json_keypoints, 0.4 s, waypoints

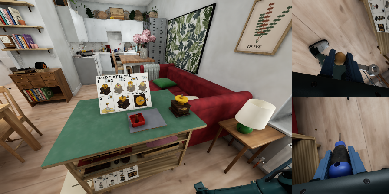R 342 -307 591, 30 -36 -88, -92 -36 -16, 32. L 128 451 545, 23 -32 -92, 83 -42 36, 22. Base. Head 5 30. Camera 119 8 1354, 86 7 -50, 9 -100 0
{"right": {"points": [306.8, -263.5, 697.2, 366.5, -297.4, 595.3, 318.4, -316.5, 587.0]}, "left": {"points": [100.4, 489.9, 655.2, 145.9, 442.2, 552.7, 110.6, 460.0, 537.5]}, "base": [0.0, 0.0, 0.000], "head": [0.086, 0.524]}

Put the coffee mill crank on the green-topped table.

{"right": {"points": [306.8, -263.7, 697.4, 351.7, -303.5, 593.0, 333.3, -310.8, 589.8]}, "left": {"points": [102.1, 521.2, 696.0, 134.0, 469.3, 592.1, 123.2, 484.1, 583.4]}, "base": [0.1, -0.2, 0.000]}
